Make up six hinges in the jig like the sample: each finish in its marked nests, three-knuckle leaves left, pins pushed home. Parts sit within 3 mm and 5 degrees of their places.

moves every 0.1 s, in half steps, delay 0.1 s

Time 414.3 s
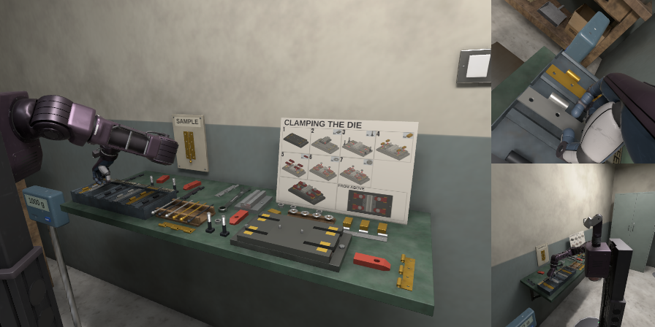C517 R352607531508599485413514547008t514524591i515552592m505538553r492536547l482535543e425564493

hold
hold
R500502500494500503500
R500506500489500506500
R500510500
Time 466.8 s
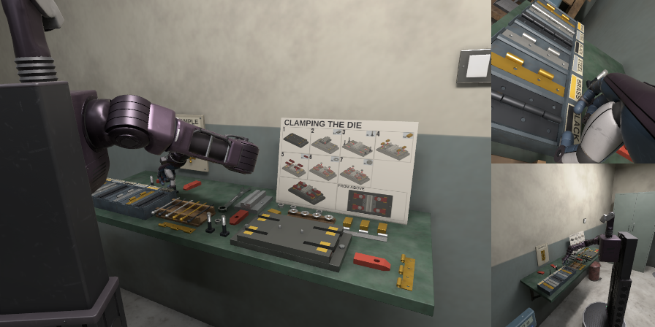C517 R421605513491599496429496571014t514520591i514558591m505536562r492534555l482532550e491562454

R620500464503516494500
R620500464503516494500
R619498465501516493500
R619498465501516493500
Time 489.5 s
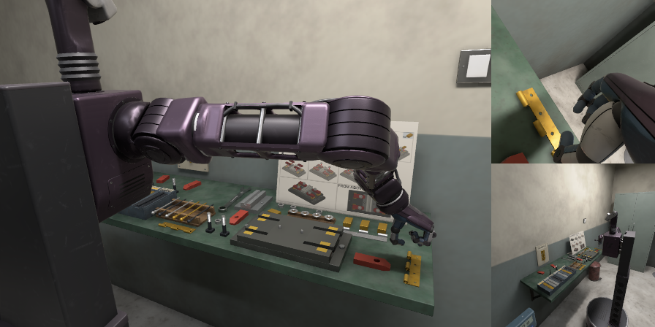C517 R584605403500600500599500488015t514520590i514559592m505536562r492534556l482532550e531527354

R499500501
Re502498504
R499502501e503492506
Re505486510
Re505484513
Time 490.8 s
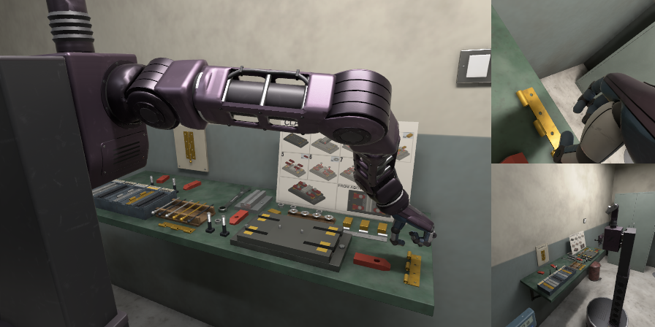C517 R584605403500600499599500488015t514520590i514559592m505536562r492534556l482532550e533520360

hold
hold
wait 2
R502498507501506499500t500501500i500498500
R503498511501514499500t500504499i500496498m500500499r500500499
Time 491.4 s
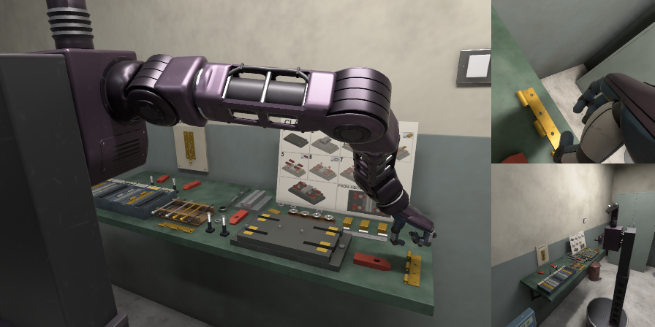C517 R584605403500600500599500488015t514520590i514559592m505536562r492534556l482532550e533519360

R505506515500524497500t500502500i500498499m500500501r499500500
R503514514497532497500t500506498i501495498m500500499r500500498l500501499
R502524510498536496500t500501500i500499500m500500501r500501500l500501500
R499526507500538497500t500504499i500495499m500500498r500501499l500500499
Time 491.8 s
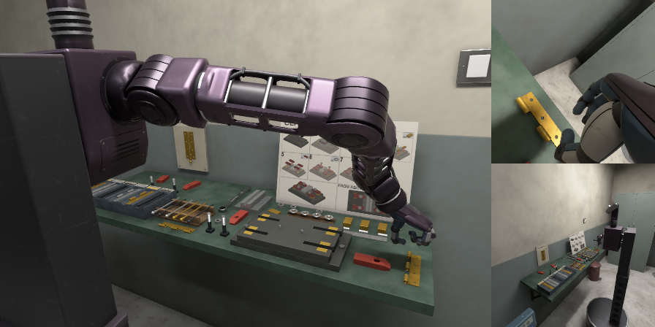C517 R586607405501600500597499475010t514523590i515555590m505536562r491534555l482533549e534523364

R497526503500534497500t500498501i500502501m500500501r500500501l500500501
R497522503500530497500
R499514501t500497501
R499506501499508499500i499501501
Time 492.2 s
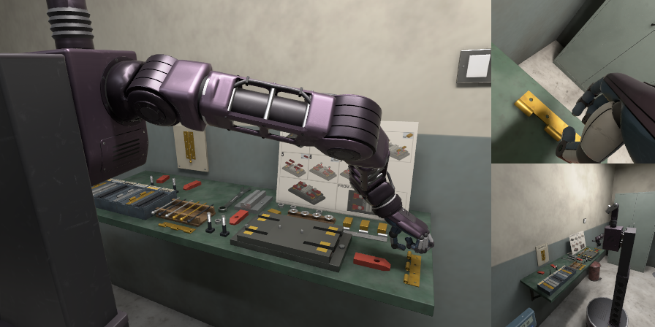C517 R586612406503600499588497453009t514524590i515555591m505536562r492534555l482533550e534529370

hold
hold
hold
R497506500
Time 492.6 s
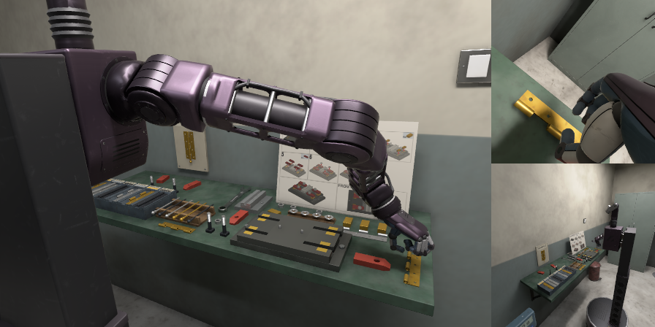C517 R586613406503600498587496450011t514523590i514556592m505536562r492534555l482533550e534531371

R499514501
R499524501
R499530501
R497528500
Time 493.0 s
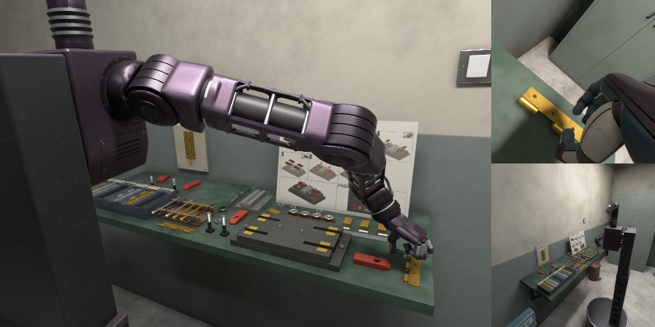C517 R586616406503600498587497450011t514523590i514556592m505536562r492534555l482533550e534532372

R497526500
R499518499
R499514501
R497510500
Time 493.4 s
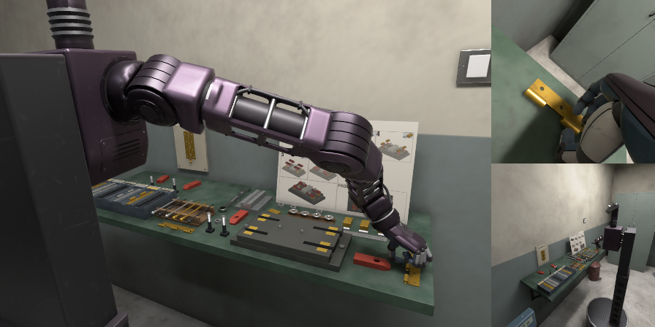C517 R586621406503600498587497450011t514523590i514556592m505536562r492534555l482533550e533536374

R497506500
hold
R497502500
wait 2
Ri500501501
Rt500505500i500496501
hold
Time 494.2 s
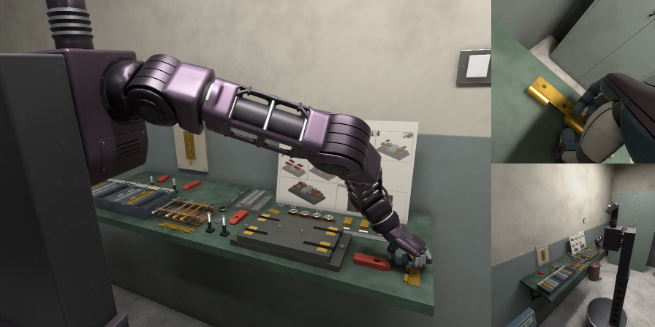C517 R586622406503600498587496450010t514523590i514556591m505536562r492534555l482533550e533537375

Ri500496500
Ri500496500
Rt500501500i500496501
Rt500497500i500496501
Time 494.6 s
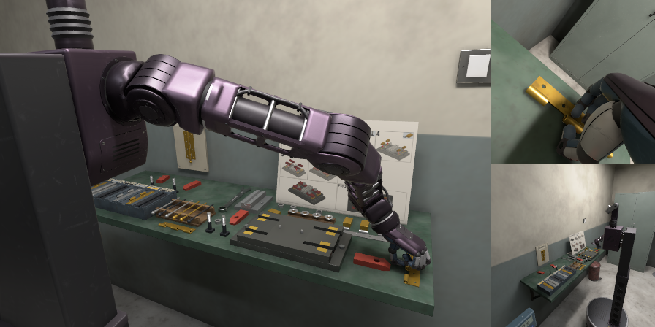C517 R586622406503600498587496450003t514527590i515551591m505536562r492534555l482533550e533537375

Ri500496501
Rt500500499i500500501
Rt500504499i500499499m500500499r500500499l500500499
Rt501506498i501498498m500500497r500500497l501500498
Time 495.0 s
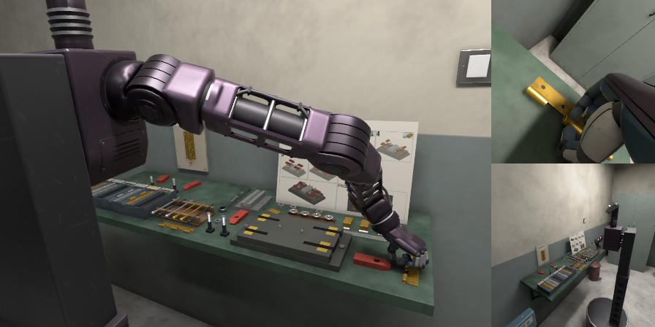C517 R586622406503600498587496450003t514526590i516546591m505536562r492534555l482533550e533537375

hold
Rt500505499i500497499m500500497r500500498l501500498
Rt500504499m500500497r500500498l500500498
Ri500496499r500500498
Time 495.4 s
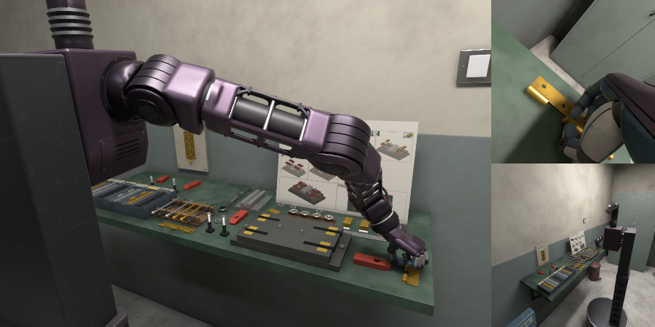C517 R586622406503600498587496450000t515529589i516546590m505536559r492534553l483533548e533537375

Rm500500497r500500498l500500498
Rr500500498
hold
Rm500500498r500501498l500501498
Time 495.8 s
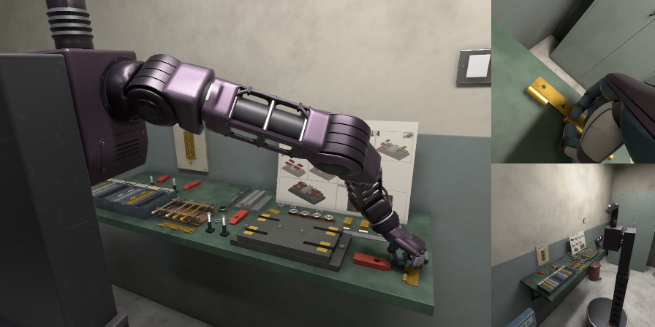C517 R586622406503600498587496450000t514529590i516546591m506537555r492534550l482533545e533537375

R499498501
R499494501
R499490501m500501499r500501499l500501499
R499486499t501505498i501495498
R499480499
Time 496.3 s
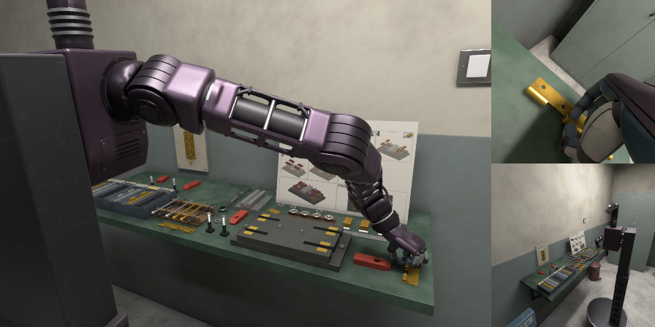C517 R586621406503600498587497450000t514529590i516546591m506537554r492535548l482534543e533536375

R497472500
R497462503500498500500r499501499
R496452504500492500500
R491434510500484500500
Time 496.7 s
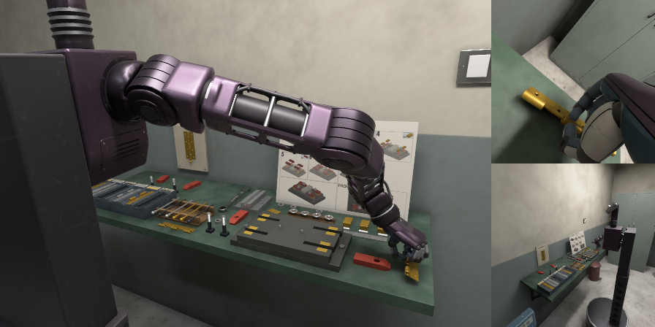C517 R586617406503600499587497451000t515529590i516546592m506538553r492536547l482535543e533533372

R480418519500476500500
R465412538499466501500
R449418556500458503500
R435440574500452503500
